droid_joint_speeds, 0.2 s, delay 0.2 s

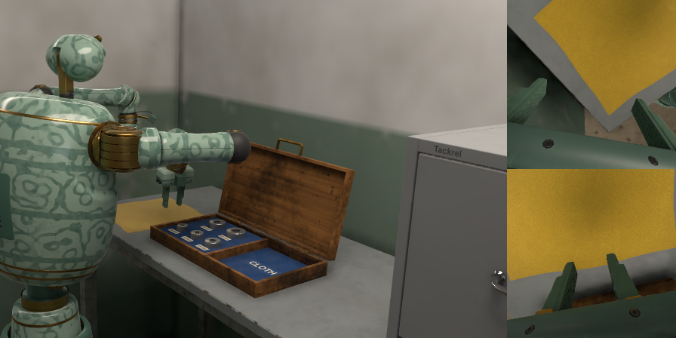R joints 97 26 -97 109 108 -86 33, 445 -37 914, 6 18 -98, 97 -25 1, 39. L joints 109 50 -93 105 133 -105 25, 489 219 1014, 1 -11 -99, -89 -45 4, 110. Torso joints 292. Base. Camera -852 -1384 1474, 77 60 -23, 63 -78 5

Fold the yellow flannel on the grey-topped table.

[0.00, 0.00, 0.00, 0.00, 0.00, 0.00, 0.00, 0.64, -0.34, -0.04, 0.15, -0.15, -0.19, 0.08, -0.86, 0.00, 0.000, 0.000, 0.000, 0.00]
